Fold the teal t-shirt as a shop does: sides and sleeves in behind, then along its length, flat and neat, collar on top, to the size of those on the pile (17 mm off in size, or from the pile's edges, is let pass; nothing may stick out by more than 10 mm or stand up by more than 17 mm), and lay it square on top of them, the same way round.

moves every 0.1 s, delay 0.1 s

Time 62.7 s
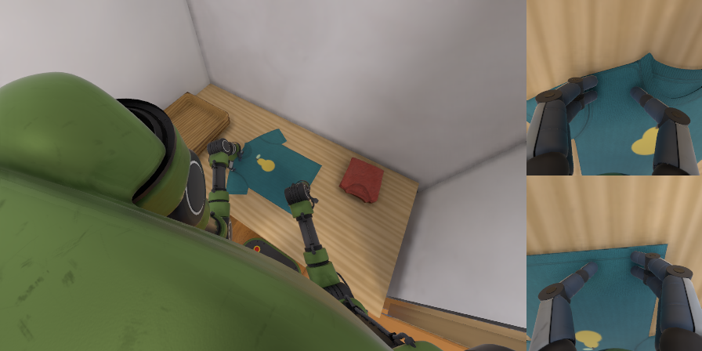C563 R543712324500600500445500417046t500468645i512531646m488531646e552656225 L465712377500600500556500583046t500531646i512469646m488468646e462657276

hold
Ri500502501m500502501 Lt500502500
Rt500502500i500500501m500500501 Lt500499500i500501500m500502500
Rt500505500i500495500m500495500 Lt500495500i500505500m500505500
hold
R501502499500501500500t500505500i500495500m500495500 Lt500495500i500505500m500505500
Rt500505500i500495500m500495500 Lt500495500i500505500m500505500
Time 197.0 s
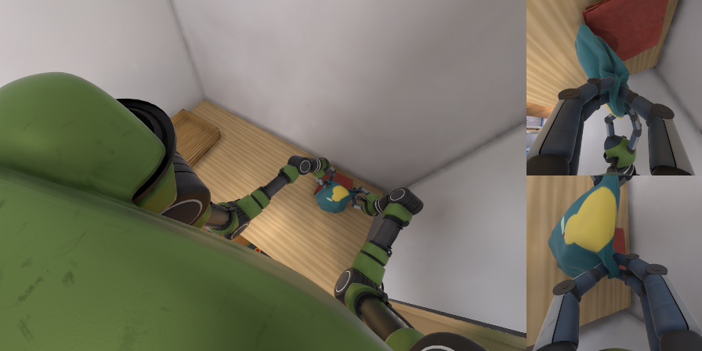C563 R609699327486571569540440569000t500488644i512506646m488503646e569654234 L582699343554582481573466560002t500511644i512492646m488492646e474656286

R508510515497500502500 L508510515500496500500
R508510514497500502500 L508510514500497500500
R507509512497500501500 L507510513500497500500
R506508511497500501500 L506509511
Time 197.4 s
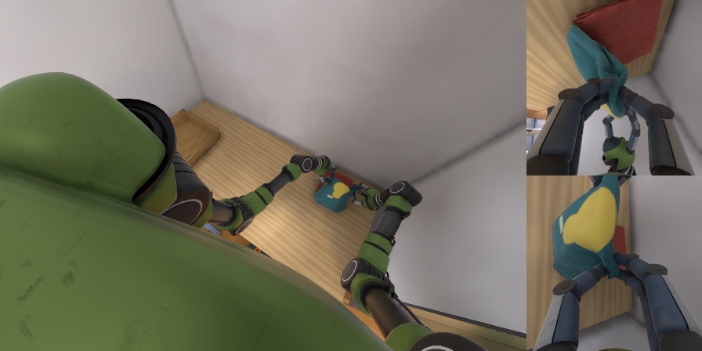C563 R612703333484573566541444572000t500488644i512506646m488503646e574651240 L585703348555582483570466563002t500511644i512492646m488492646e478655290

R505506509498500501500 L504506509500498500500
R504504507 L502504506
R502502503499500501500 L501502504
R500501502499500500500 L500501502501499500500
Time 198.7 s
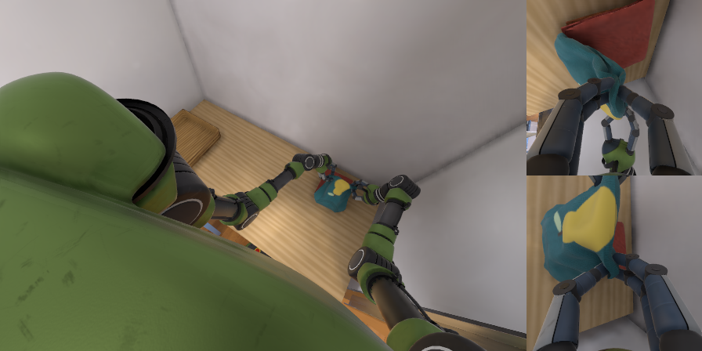C563 R616707338484575564542447573000t500488644i512506646m488503646e579647247 L588706354555582485568466565002t500511644i512492646m488492646e482653293

R506501511499502498500 L505502511502501502500
R506502510499502497500 L505502511503501502500
R506503509498502496500 L505503511503501502500
R505504509498503496500 L505504510504500502500
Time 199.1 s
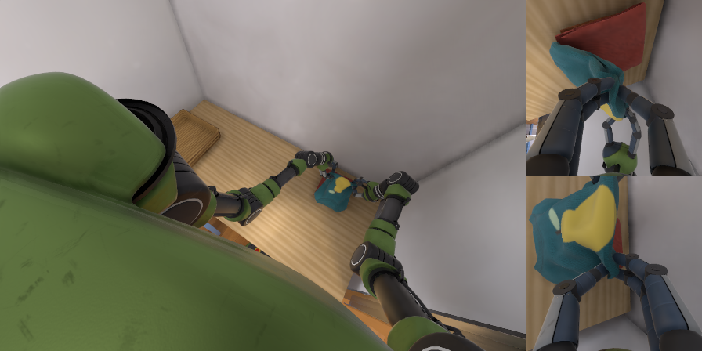C563 R618708342488577563543447573000t500488644i512506646m488503646e581645251 L591708358553584486570466562002t500511644i512492646m488492646e486651297

R505505508498503496500 L504506509504500502500
R505506508498503495500 L504506509504500502500
R505506508498503495500 L503506509504500502500
R504505506498503496500 L502505507503500502500
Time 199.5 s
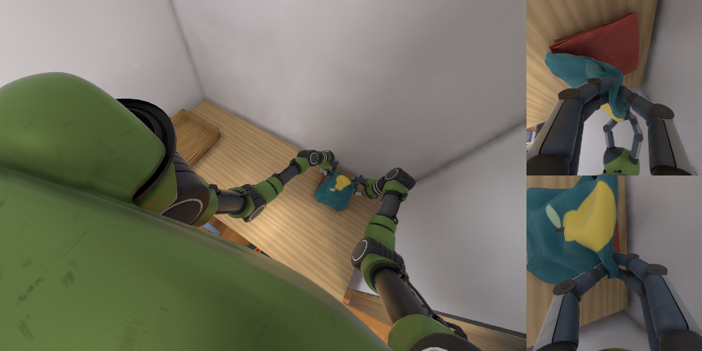C563 R620710345494579561542447573000t500488644i512506646m488503646e582644253 L592710362551585490571465561002t500511644i512492646m488492646e488650299

R502503503 L501503504503500501500
R501500501
hold
hold
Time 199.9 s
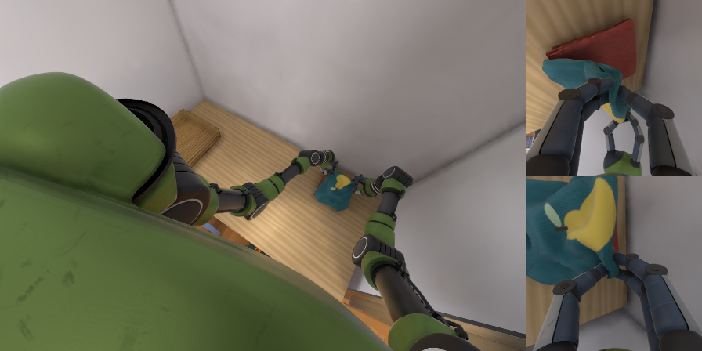C563 R621711346497580560543447573000t500488644i512506646m488503646e582643255 L593711363550586492572464560002t500511644i512492646m488492646e490649300

hold
R499499500 L499499500
R499500502 L500500502
R500501505501499500500 L500500505
R500502508501499501500 L500501508501500500500
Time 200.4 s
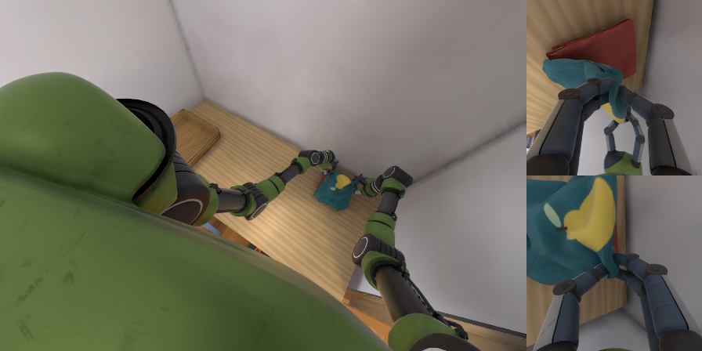C563 R622711347497580560543447573000t500488644i512506646m488503646e582643255 L593711364550586492572464560002t500511644i512492646m488492646e490649301

R501503510501498501500 L500502510
R501504510502498501500 L500503511502500500500
R501506508 L501505509503500500500
R501508505501500499500 L501508506503501500500
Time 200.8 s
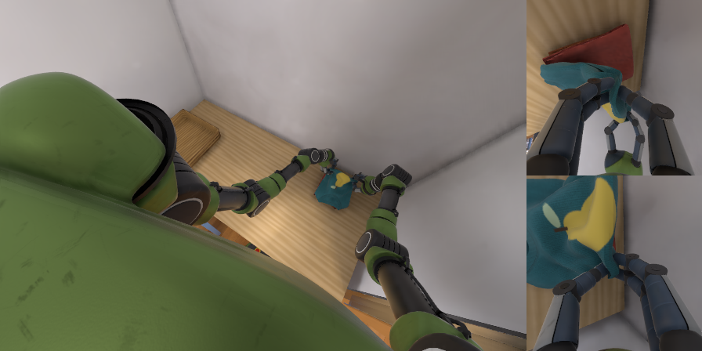C563 R622712350495579561542446573000t500488644i512506646m488503646e584640259 L593712367550587493572463559002t500511644i512492646m488492646e491648303

R501510503501501498500 L501510503503502500500
R501511501501501498500 L501511502503502500500
R502511501501501498500 L501511501503503500500
R502510501501501498500 L501511501503502500500
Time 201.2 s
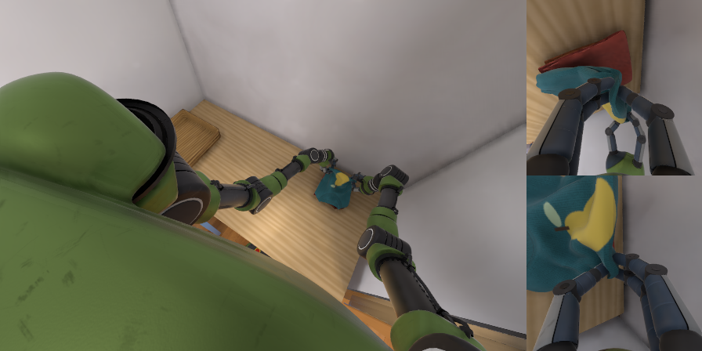C563 R623716352496578562542444572000t500488644i512506646m488503646e585638261 L594716369549587496573461556002t500511644i512492646m488492646e493646305

R501508501 L501507501503502499500
R500505500 L500504501
R499502499500500499500 L499502500
R499499499 L499500499500500500500
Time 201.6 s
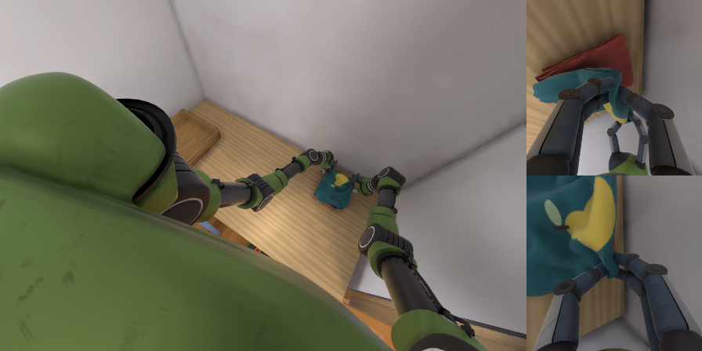C563 R624720352498578563541443571000t500488644i512506646m488503646e586637262 L595719369550587497574459553002t500511644i512492646m488492646e495645306

hold
hold
hold
L499498499
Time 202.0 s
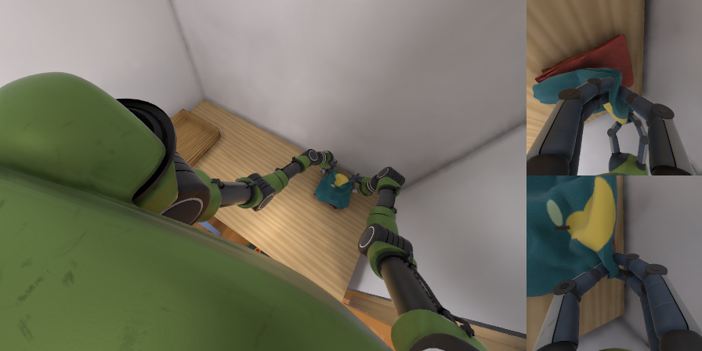C563 R624720352499578563541443571000t500488644i512506646m488503646e586637262 L595720370550587497574459553002t500511644i512492646m488492646e495645307

hold
Re501502501 Le500503501
R499498499e500507500 Le499508499
Re499513498 L498498499e497513498
Re499516498 Le497516497
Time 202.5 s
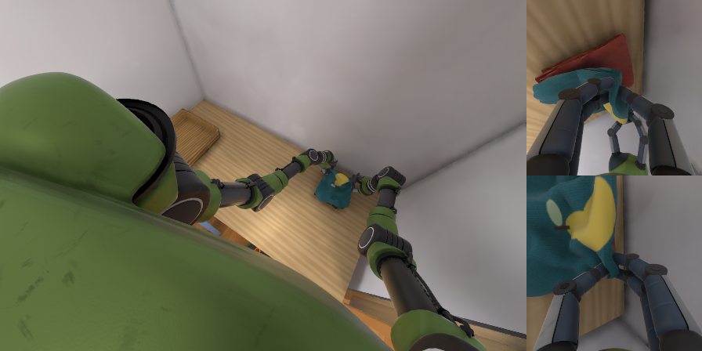C563 R624718352499578563541443571000t500488644i512506646m488503646e585637261 L595718370550587497574459553002t500511644i512492646m488492646e495645306

Re498519498 Le497519497
Re498522497 Le497522497
Re498524497 Le497524497
Re499526498 Le497526497
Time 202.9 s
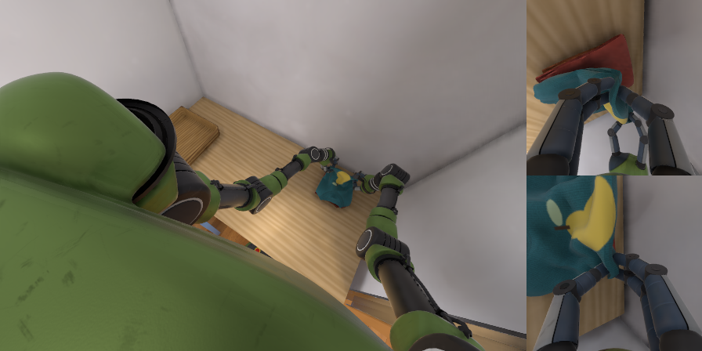C563 R624712352499578563541443571000t500488644i512506646m488503646e584638260 L595712370550587497574459553002t500511644i512492646m488492646e493645305

Re499526498 Le497527497
Re499526499 Le498527498
Re500526500 L500498499e499526499
Re500525500 Le499526499
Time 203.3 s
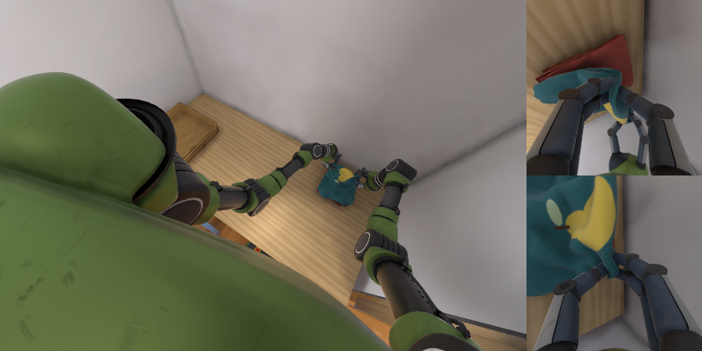C563 R624704352499578563541443571000t500488644i512506646m488503646e583639258 L595703370550587497574459553002t500511644i512492646m488492646e492646303

Re501525501 Le500526500
Re501525501 L499499499e500526500
Re501524502 Le500526501
Re502524502 Le501525501
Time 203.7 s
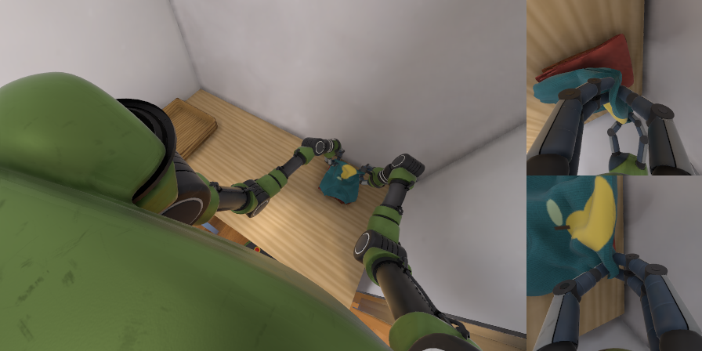C563 R624695352499578563541443571000t500488644i512506646m488503646e583640258 L595694370550587497574459553002t500511644i512492646m488492646e491647302

Re502522503 Le502524502
Re502519503 Le502521502
Re502516503 Le502517502
Re502512503 L499500499e502513502
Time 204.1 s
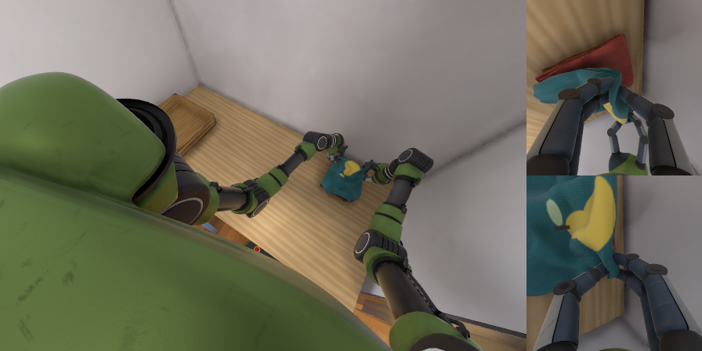C563 R624686353499578563541443571000t500488644i512506646m488503646e583640258 L595686370550587497574459553002t500511644i512492646m488492646e491647302

R499500499e502509503 Le502510502
Re502506502
hold
hold
